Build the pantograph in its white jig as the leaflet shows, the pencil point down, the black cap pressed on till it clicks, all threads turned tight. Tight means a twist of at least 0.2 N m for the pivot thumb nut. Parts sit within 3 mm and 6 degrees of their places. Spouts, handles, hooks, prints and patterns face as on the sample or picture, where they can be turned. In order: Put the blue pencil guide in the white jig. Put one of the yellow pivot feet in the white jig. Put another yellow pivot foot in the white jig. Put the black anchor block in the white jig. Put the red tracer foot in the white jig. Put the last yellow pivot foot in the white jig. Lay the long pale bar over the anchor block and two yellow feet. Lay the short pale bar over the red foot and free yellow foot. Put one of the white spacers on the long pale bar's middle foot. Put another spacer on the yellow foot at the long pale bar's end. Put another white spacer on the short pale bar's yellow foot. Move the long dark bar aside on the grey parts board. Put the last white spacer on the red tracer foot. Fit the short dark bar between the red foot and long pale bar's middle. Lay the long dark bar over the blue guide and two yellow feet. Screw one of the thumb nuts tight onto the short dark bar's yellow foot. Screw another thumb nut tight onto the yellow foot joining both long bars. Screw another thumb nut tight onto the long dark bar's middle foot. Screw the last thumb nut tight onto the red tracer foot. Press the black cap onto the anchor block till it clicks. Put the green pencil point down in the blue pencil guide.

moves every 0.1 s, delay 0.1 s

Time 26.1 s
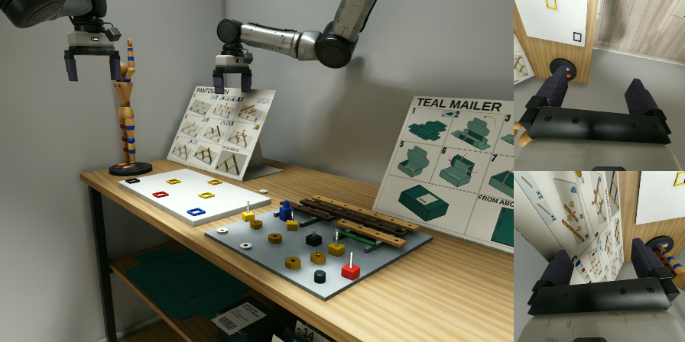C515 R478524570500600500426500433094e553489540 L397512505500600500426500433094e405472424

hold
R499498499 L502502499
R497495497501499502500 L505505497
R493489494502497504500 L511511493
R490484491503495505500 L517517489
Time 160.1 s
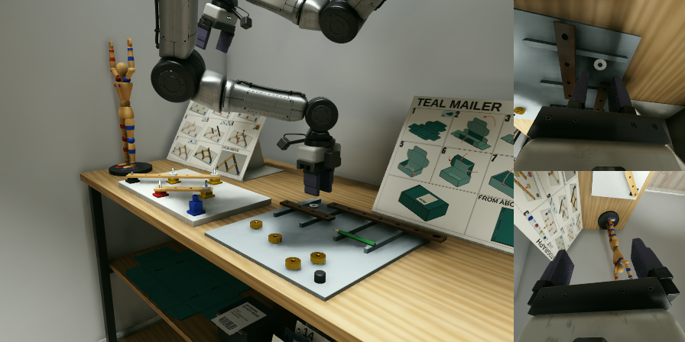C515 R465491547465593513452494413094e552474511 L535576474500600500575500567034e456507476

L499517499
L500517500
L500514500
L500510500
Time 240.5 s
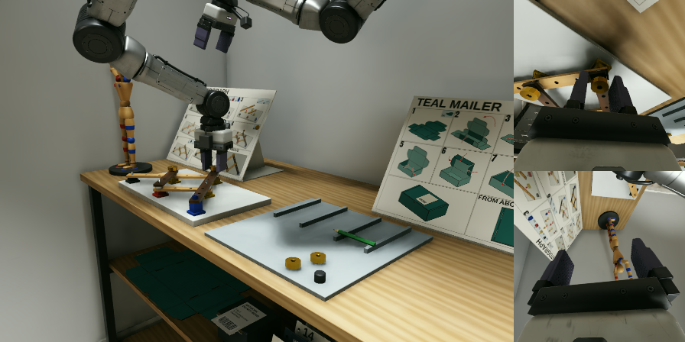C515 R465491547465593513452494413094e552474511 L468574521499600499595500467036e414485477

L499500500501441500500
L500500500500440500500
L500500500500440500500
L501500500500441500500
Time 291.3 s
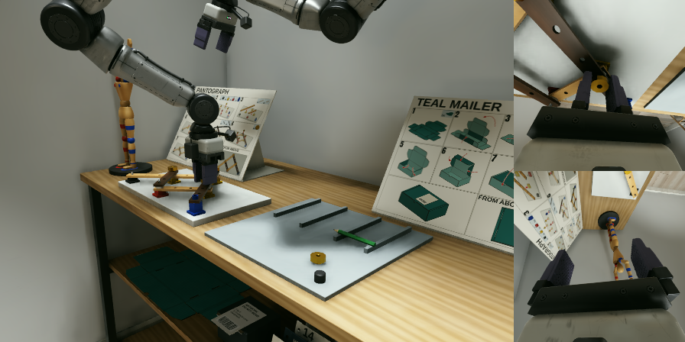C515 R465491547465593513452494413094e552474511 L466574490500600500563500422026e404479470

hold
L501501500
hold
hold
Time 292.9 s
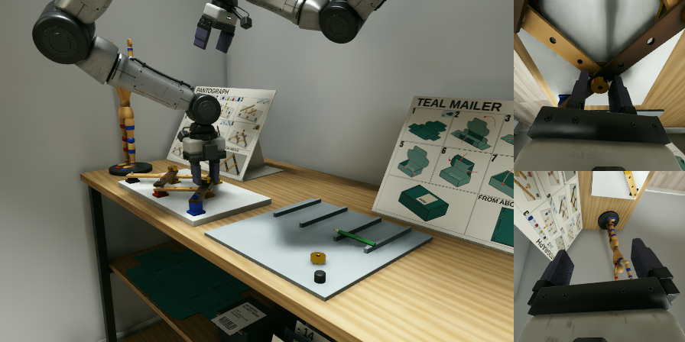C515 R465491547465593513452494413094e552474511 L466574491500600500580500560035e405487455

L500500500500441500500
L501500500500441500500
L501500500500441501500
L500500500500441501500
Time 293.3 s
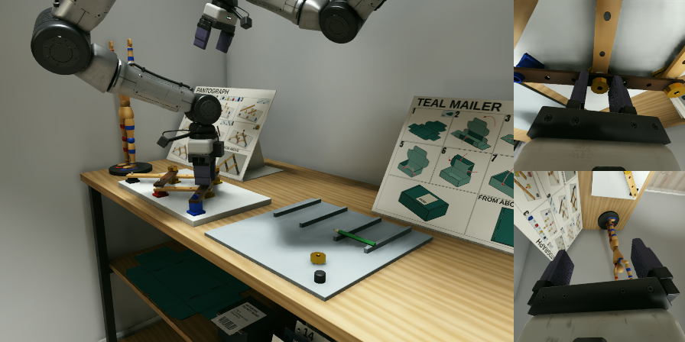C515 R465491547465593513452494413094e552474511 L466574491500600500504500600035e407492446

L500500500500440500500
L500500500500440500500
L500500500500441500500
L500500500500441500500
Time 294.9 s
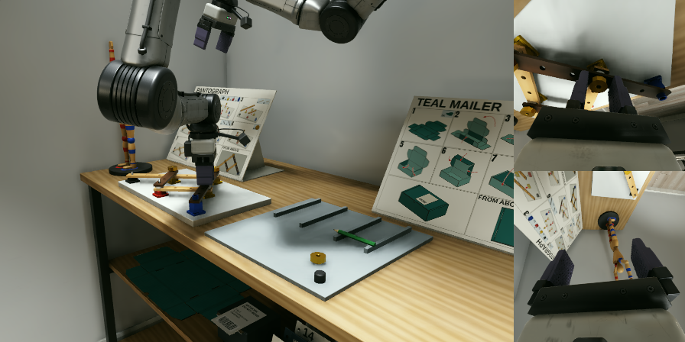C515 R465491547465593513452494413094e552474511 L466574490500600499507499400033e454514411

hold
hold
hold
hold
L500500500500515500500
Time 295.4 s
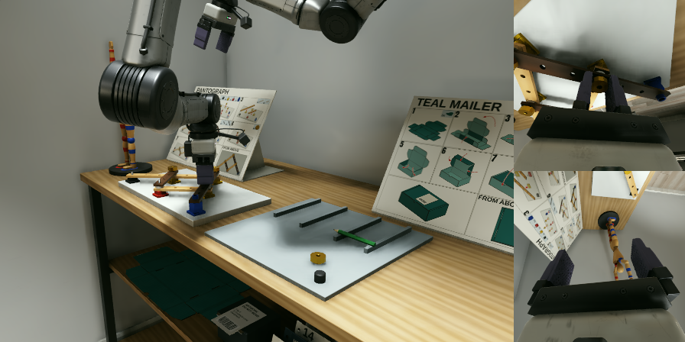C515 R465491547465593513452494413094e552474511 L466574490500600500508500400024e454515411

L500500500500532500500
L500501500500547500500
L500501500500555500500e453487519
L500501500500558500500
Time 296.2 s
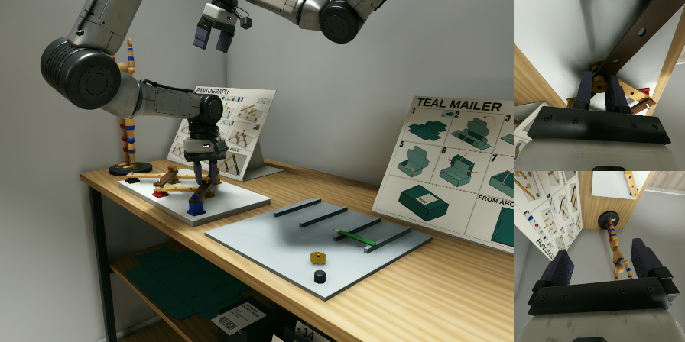C515 R465491547465593513452494413094e552474511 L466574491500600500403500477024e425506423

L500501499499559500500
L500501499499560500500
L500501499500560500500
L500501499500559500500
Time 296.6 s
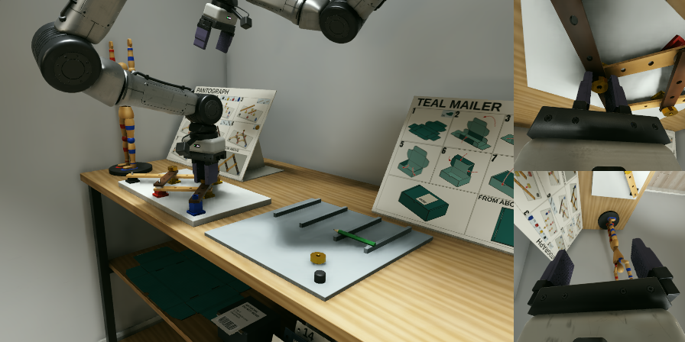C515 R465491547465593513452494413094e552474511 L466574491500600500421500561024e414499435

L500501499499559500500
L499501499499559501500
L499501499500560501500
L499501499500560501500
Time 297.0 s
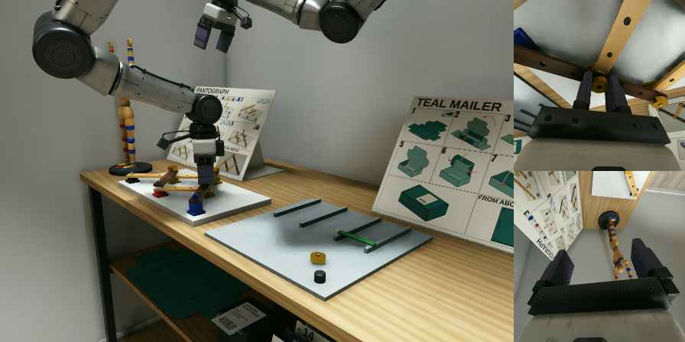C515 R465491547465593513452494413094e552474511 L466574491500600500497500600024e408493445

L499501499499560501500
L499501499499559501500
L499501499500559500500
L499501499500560500500
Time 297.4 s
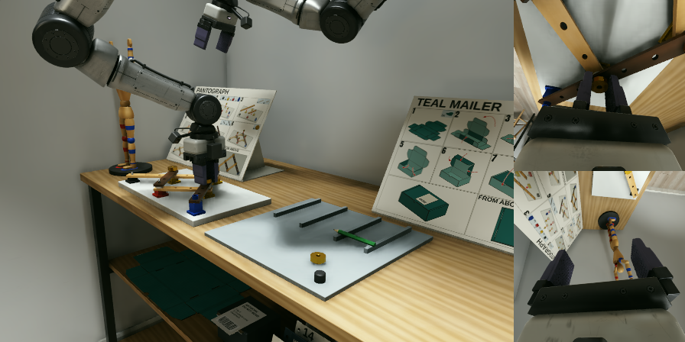C515 R465491547465593513452494413094e552474511 L466574491500600500576500565024e405488454

L499501499500560501500
L499501500500560501500
L499501500500559501500
L499501500500560501500
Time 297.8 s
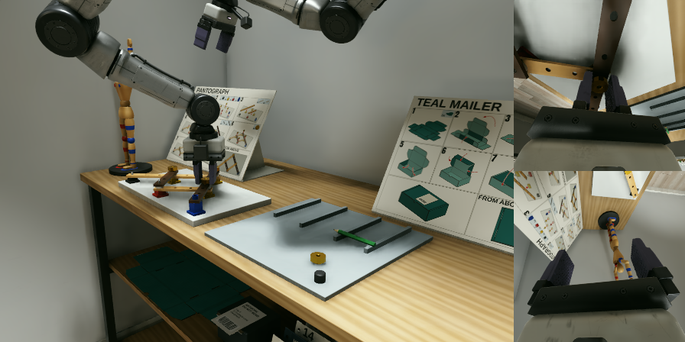C515 R465491547465593513452494413094e552474511 L466574491501600500598499482024e404483462

L499501500500558501500
L499501500500550501500
L500501500500540501511e505491520
L500501500500523501500
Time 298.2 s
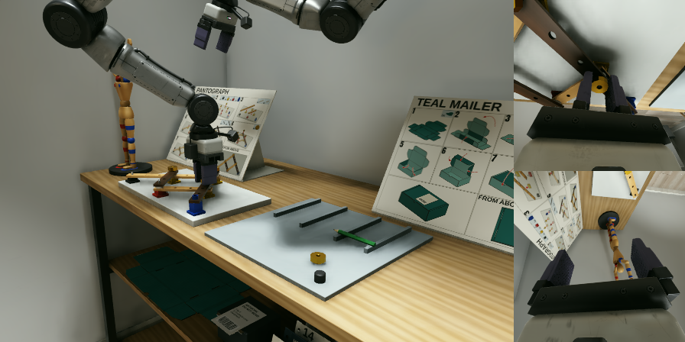C515 R465491547465593513452494413094e552474511 L466574491501600500557499418024e404478471

hold
hold
hold
L501500501
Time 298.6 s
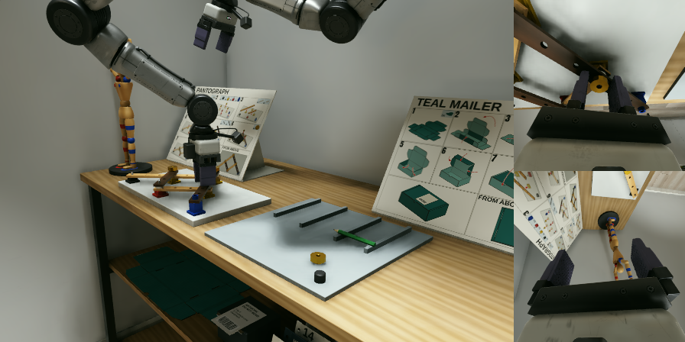C515 R464491547465593513452494413094e552474511 L466575490500600499545499411035e405476474

L501500501500498500500
L501500500500484500500
L501499500500468500500
L500500500500454500500
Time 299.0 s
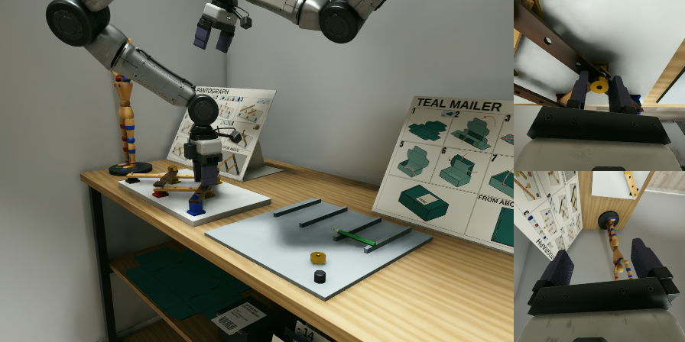C515 R465491547465593513452494413094e552474511 L466575490500600499559500420035e405477473

L500500500501445500500
L500500500501441500500
L500500500500441500500
L500500500500441500500
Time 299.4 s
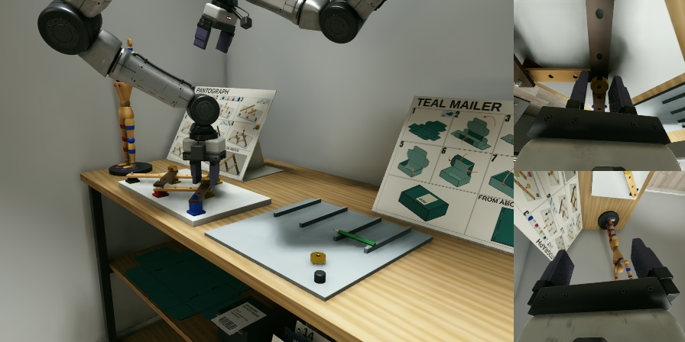C515 R465491547465593513452494413094e552474511 L466574490500600500599500488035e404481465

L500500500500441500500
L500500500500441500500
L500500500500442500500
L500500500500449500500
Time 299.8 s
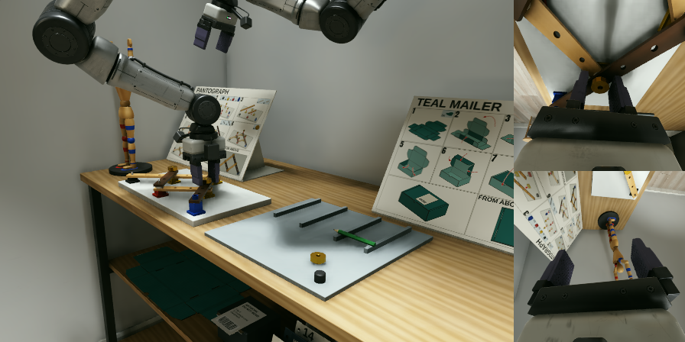C515 R465491547465593513452494413094e552474511 L466574491500600500573500569035e405486457

L500500500500459500465
L500500500500476500500
hold
hold
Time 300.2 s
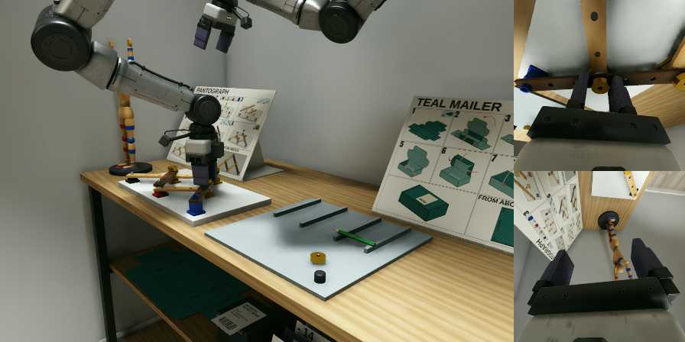C515 R465491547465593513452494413094e552474511 L466574490500600500531500595030e406489451

hold
L500500499
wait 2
L500500499500515500500
L500500499500532500500
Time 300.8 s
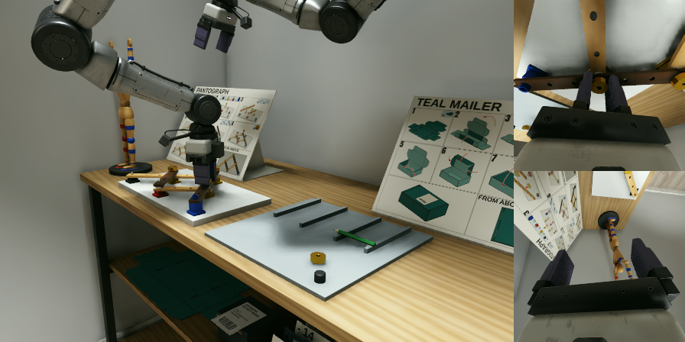C515 R465491547465593513452494413094e552474511 L466574491500600500531500595024e406490451

L500501499500546500500
L500501499500554500500
L500501499500558500500
L500501499500558500500
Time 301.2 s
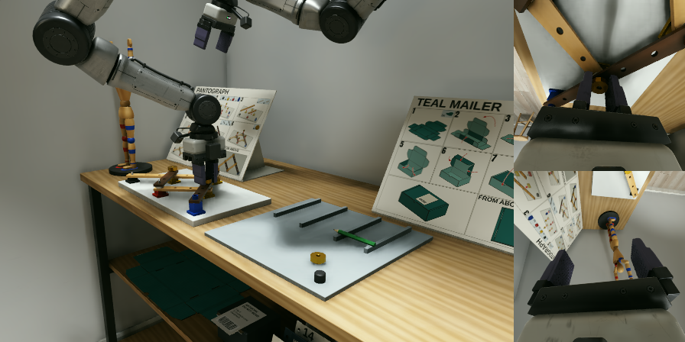C515 R465491547465593513452494413094e552474511 L466574491500600500581500559024e405486457

L500501499500550500500
L499501498500539500500
L499501498500523500500
hold
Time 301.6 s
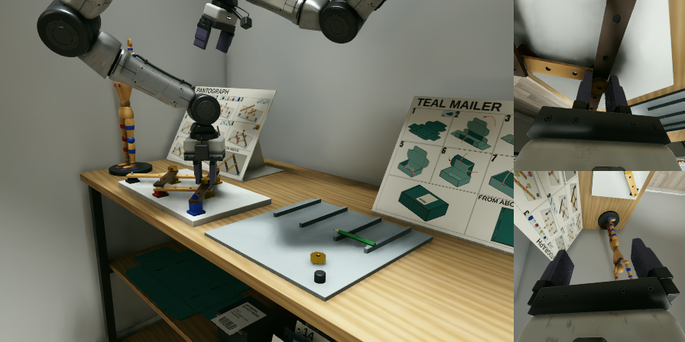C515 R465491547465593513452494413094e552474511 L466574491500600500600500491024e404482464

hold
L499501499500501500512
hold
hold
hold
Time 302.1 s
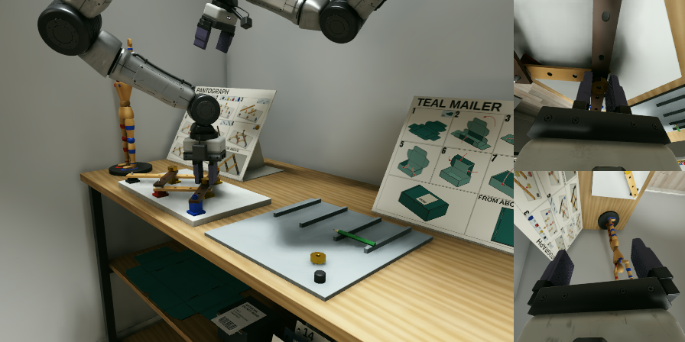C515 R465491547465593513452494413094e552474511 L466574491500600500599500484024e404482465

hold
hold
hold
hold
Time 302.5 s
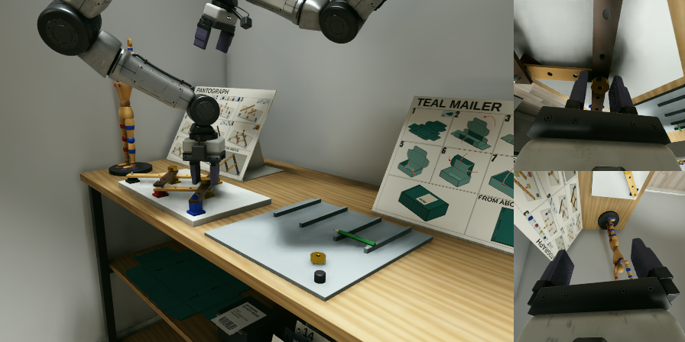C515 R465491547465593513452494413094e552474511 L466575490500600500599500483037e404482465

L500497500
L500493500
L501488498500498500500
L503484495500496500500
L509482488500489500500
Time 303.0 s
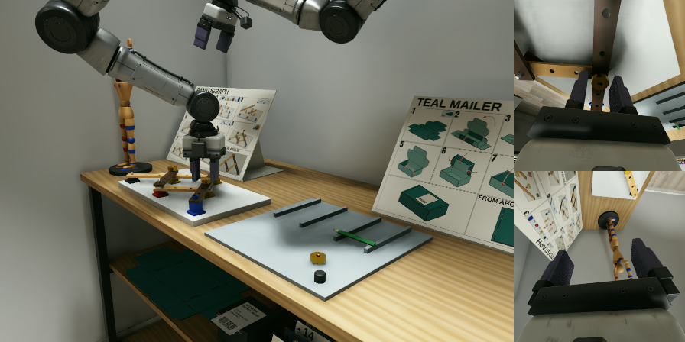C515 R465491547465593513452494413094e552474511 L466572490500600500599500485037e403481464

L514484480500481500500
L521490469500472500500
L527495459500464500500
L532500452500457500500
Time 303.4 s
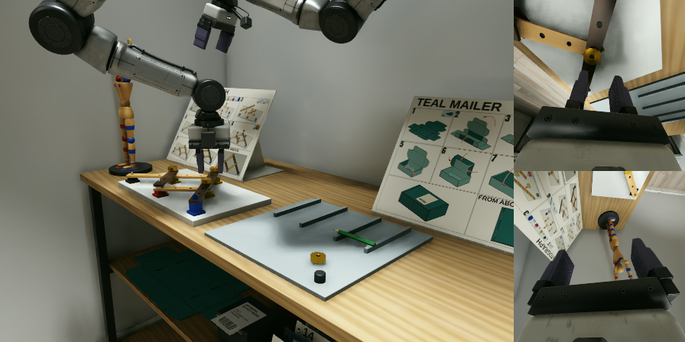C515 R464491547465593513452494413094e552474511 L472565482500600500599500512037e403483459

L535504448500453500500
L536505447500451500500
L536505447500451500500
L536505447500451500500
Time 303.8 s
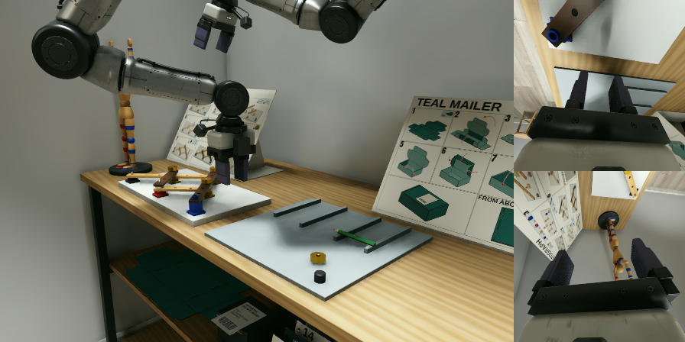C515 R465491547465593513452494413094e552474511 L487566461500600500570500571037e411496444

L536505447500451500500
L536505446500451500500
L535505447500451500500
L535505447500451500500
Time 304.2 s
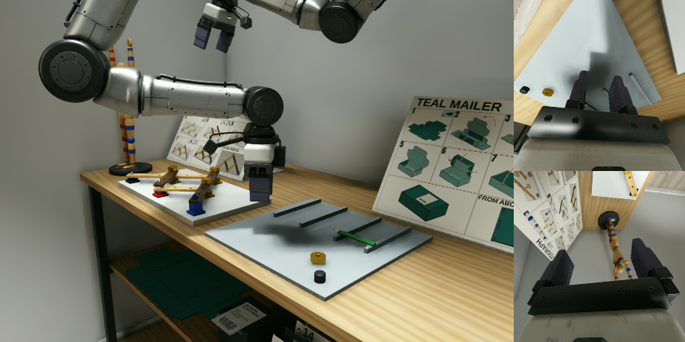C515 R465491547465593513452494413094e552474511 L504568438500600500505500600037e426506419

L535505448500452500500e538498440
L532506452500457500500
L527508459500463500500
L520509469500471500500
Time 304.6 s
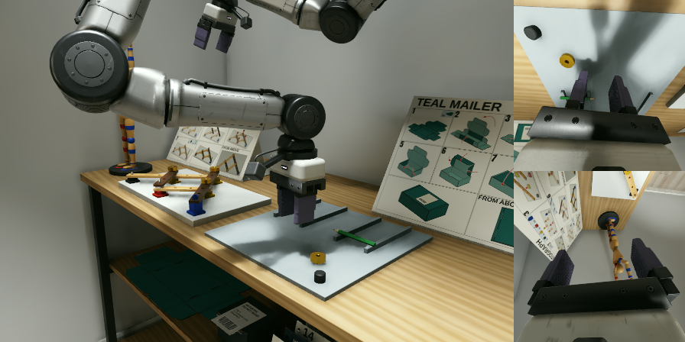C515 R465491547465593513452493413094e552474511 L519571417500600500439500579037e443505394

L514508478500480500500
L508507489500489500500
L503505496500495500500
L501503499
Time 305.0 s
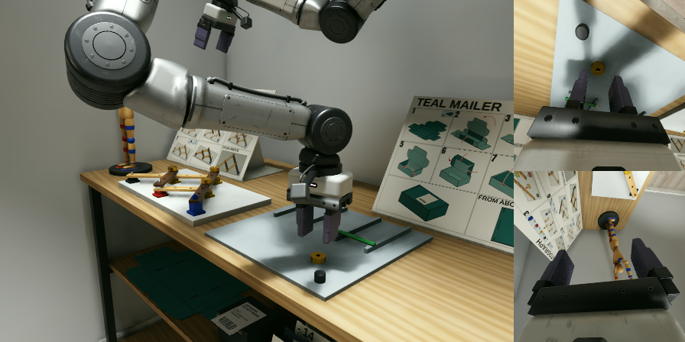C515 R465491547465593513452494413094e552474511 L526574407499600499417500556037e453502384

hold
L500500500
hold
hold
L500503500
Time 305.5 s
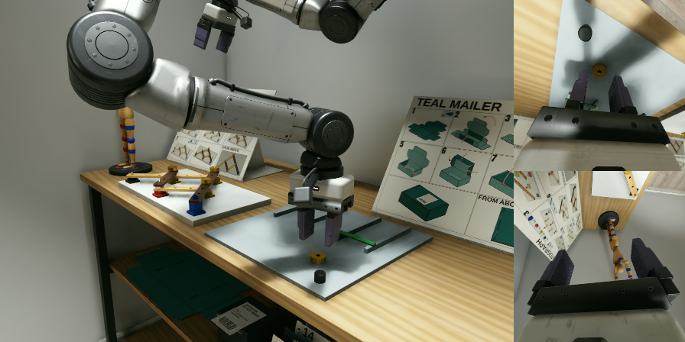C515 R465491547465593513452494413094e552474511 L526575407500600499416500555037e453502383

L500507500
L500513501
L500517501501500499500
L500517500
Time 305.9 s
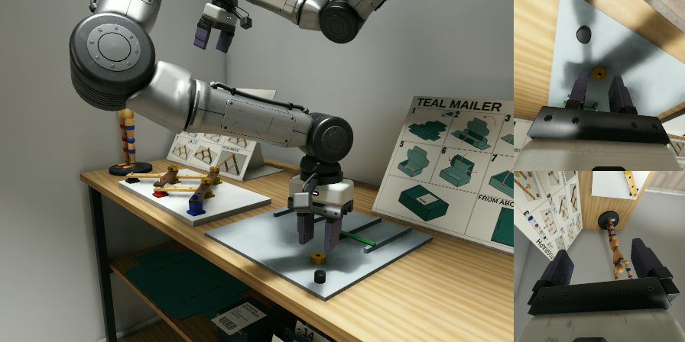C515 R465491547465593513452494413094e552474511 L526578407500600500416500555037e454503384

L500514499500500500500
L500509500
L500505501
L500502500
